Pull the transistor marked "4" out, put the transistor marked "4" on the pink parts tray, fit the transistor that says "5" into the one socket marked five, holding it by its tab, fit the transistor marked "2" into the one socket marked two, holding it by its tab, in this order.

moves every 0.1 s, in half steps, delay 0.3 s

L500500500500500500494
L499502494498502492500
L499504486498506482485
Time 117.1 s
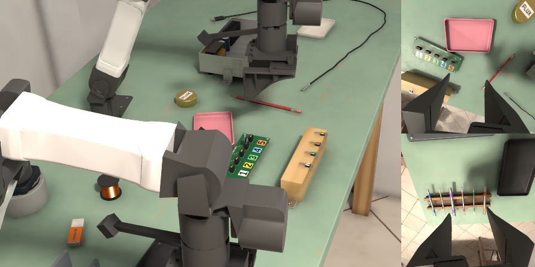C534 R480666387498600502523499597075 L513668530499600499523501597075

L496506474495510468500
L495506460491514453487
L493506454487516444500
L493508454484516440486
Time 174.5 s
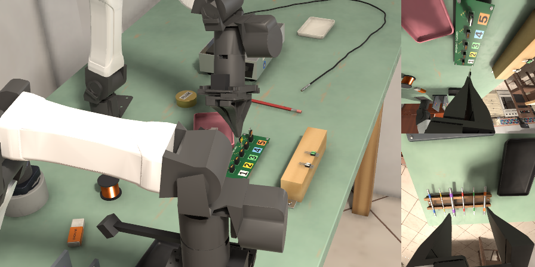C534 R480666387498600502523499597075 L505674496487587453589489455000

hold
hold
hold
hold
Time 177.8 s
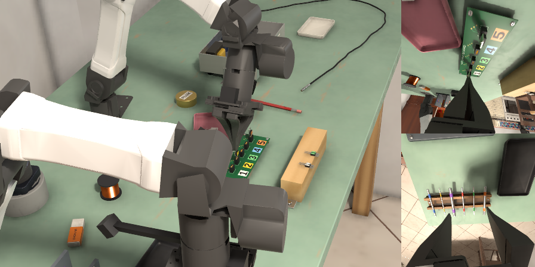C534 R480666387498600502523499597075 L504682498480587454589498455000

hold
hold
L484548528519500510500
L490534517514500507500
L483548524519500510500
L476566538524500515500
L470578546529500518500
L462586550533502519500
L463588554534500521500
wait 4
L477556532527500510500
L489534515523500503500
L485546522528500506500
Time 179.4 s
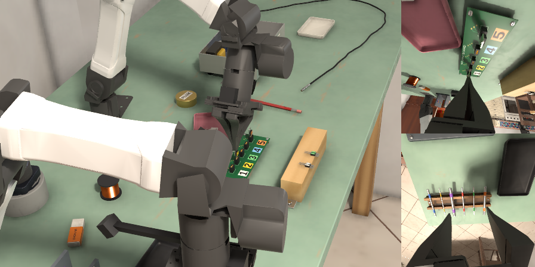C534 R480666387498600502523499597075 L504683498480587455589498455000

L480562536529500512500
L476570545530500515500
L469580550535500518500
L469580550
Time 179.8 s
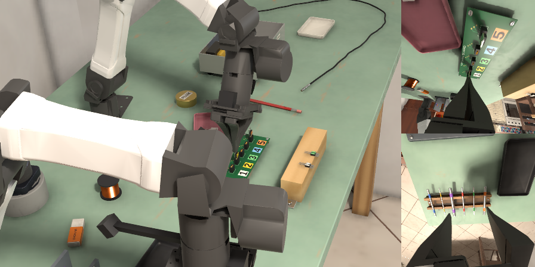C534 R480666387498600502523499597075 L504683497481589459589498455000

L469580552
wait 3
L487536524514500509500
L503498497500500498500
L504490493497500497500
L505490497
L505490495
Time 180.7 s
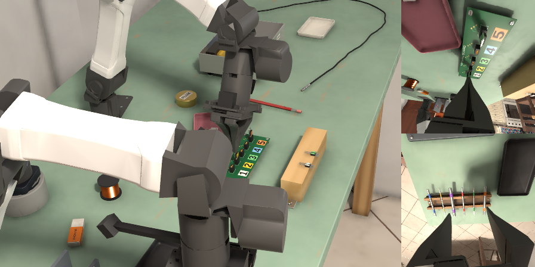C534 R480666387498600502523499597075 L504683497482589458589497455000

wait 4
L505492495497500497516
hold
hold
hold
L505480495497500495500
L507460494493500489500
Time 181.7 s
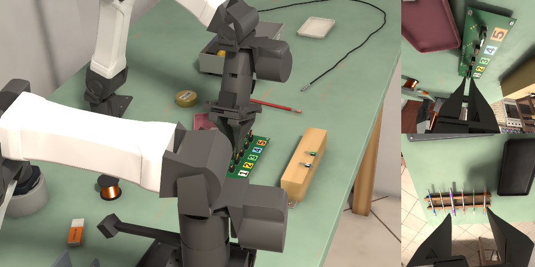C534 R480666387498600502523499597075 L504683497482589458589497455016

L501438498488502482504
L486420503484506477500
L472426511485508479504
L468446514489508486500
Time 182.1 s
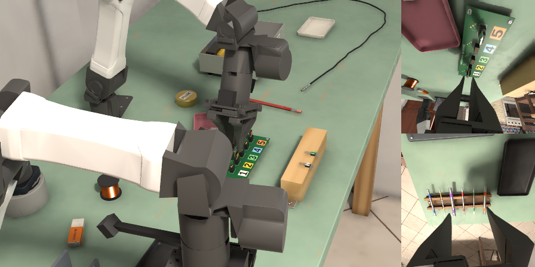C534 R480666387498600502523499597075 L505680497485589457589494455021

L470470513492506494500
L476482512495504497500
L482488510
hold
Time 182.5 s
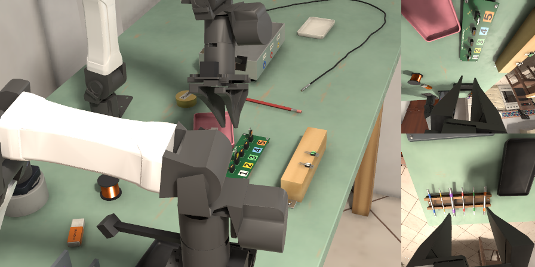C534 R480666387498600502523499597075 L501667498494586449585478453024

hold
hold
hold
hold
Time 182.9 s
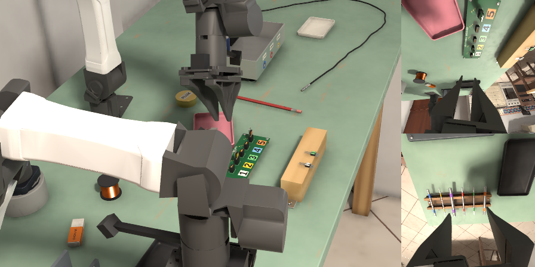C534 R480666387498600502523499597075 L499665499495586449584476452024

hold
hold
hold
hold
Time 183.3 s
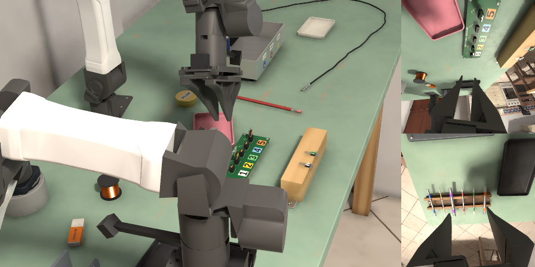C534 R480666387498600502523499597075 L499665499495586449585476452024

hold
hold
hold
hold
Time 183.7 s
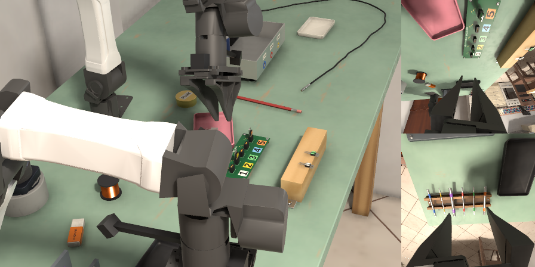C534 R480666387498600502523499597075 L499665499495586449585476452024

done
